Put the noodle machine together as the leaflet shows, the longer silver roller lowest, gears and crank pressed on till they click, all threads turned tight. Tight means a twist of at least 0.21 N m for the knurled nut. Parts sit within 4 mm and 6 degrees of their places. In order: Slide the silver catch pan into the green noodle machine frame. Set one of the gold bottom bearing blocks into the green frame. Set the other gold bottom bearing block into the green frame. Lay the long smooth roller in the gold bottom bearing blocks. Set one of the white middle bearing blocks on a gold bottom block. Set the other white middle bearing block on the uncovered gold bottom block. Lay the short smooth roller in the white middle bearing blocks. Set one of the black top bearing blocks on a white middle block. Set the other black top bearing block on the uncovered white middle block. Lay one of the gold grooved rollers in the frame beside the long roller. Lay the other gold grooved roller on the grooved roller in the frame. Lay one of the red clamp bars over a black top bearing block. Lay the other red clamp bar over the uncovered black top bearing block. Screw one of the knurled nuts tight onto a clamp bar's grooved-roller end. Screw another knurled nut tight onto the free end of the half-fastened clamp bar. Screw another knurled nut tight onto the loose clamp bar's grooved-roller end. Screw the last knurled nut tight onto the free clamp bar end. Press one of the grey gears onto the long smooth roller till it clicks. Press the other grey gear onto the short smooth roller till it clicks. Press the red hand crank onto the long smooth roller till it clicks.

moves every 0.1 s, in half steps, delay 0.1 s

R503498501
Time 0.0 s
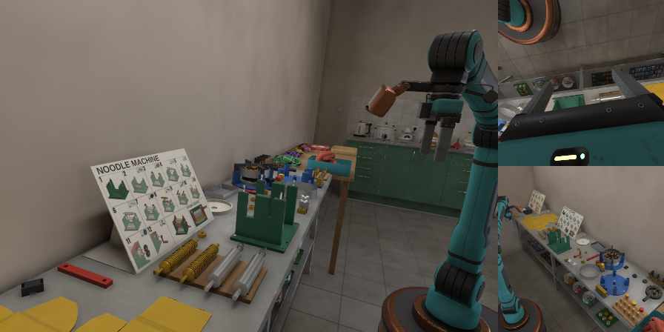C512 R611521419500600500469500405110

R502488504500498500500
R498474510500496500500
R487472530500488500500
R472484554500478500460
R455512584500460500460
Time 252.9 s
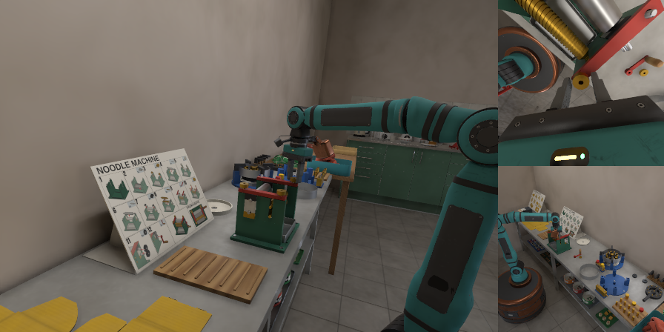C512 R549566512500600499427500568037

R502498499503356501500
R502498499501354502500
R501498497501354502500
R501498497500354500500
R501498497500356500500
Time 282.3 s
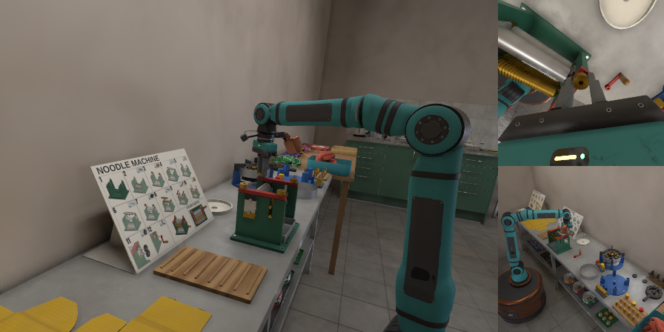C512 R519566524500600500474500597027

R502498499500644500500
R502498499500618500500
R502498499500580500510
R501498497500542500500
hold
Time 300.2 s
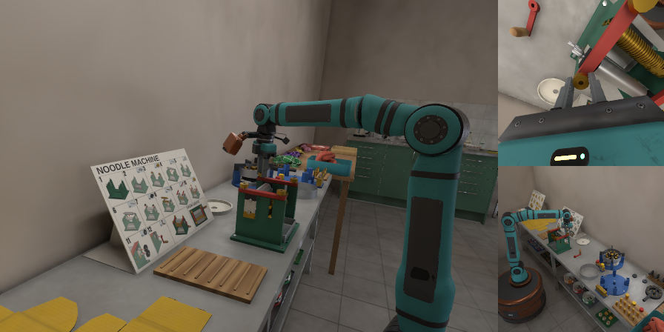C512 R519566524500600500541500409028

R501498497500592500500
R502498499500630500500
R502498499500642500500
R501498497500644500500
R501498497500646500500
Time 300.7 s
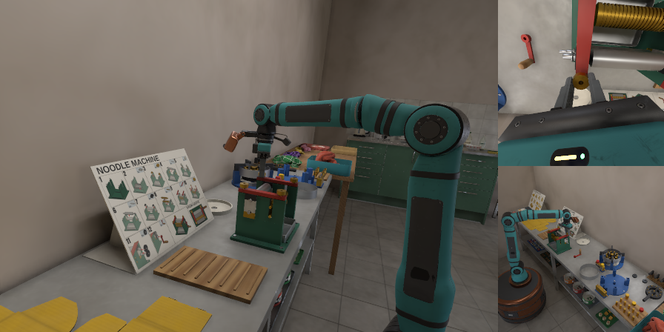C512 R519567524500600499472499404027

R501498497500646500500
R501498497500646500500
R501498497500646500500
R501498497500646500500
R501498497500646500500
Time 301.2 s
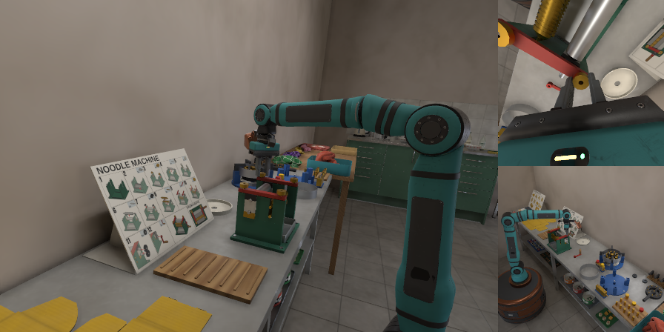C512 R519567524500600500403499476027

R501498497500646500500
R501498497500646500500
R501498497500646500500
R501498497500630500500
R501498497500594500500
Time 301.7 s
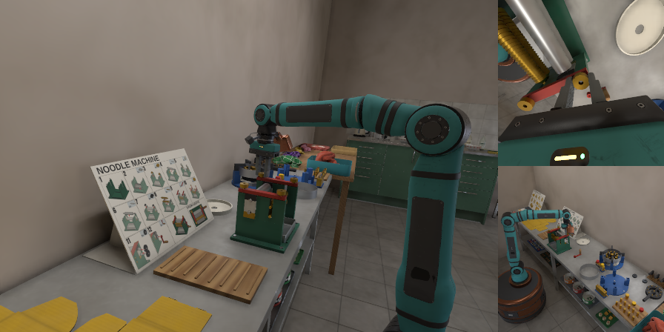C512 R519567524500600500431499572027

R501498497500556500500
R501498497500526500500
hold
hold
hold
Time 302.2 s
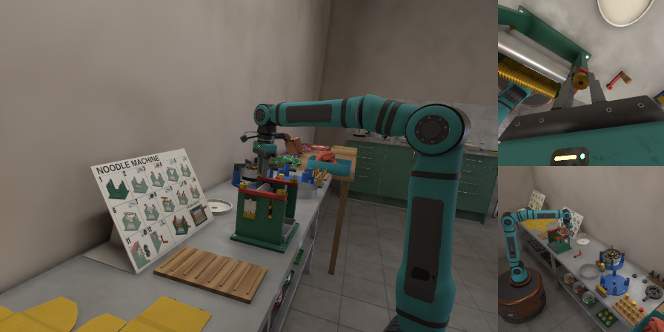C512 R519567524500600501459499591027

R501498497500546500500
R501498497500584500500
R501498497500588500500
R499498498500562500500
R501498497498534501500
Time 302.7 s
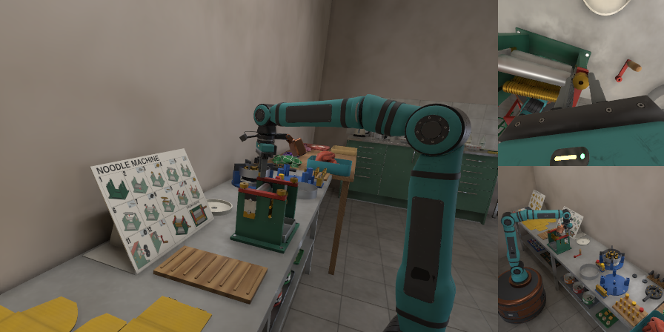C512 R519567524500600501495499600027

hold
R502498499
R502498499500504500500
hold
hold
R501498497500502500510
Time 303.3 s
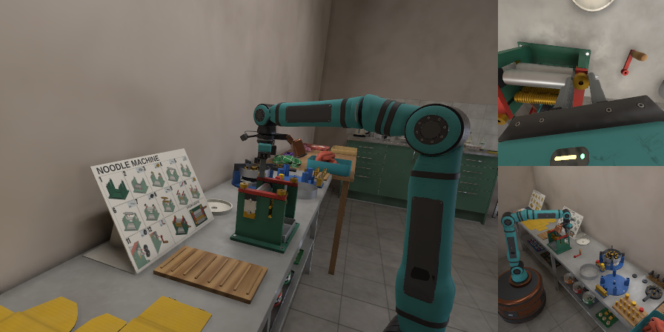C512 R519567524500600500504500600028

hold
hold
hold
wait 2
R502474499502500499500
R500448500504494498500
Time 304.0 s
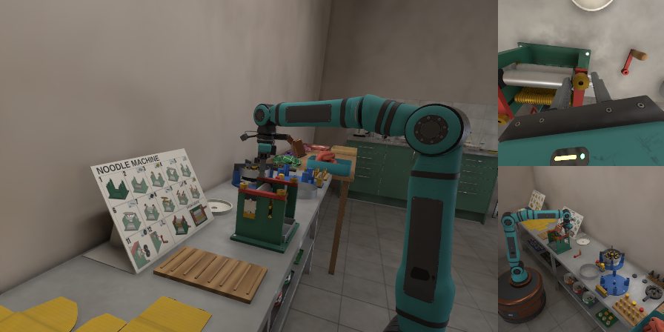C512 R519566524500600500505500600038

R499412507515474493500
R495390518525450488524
R486402533533436485500
R478434548536430482500
R466488566539418474500
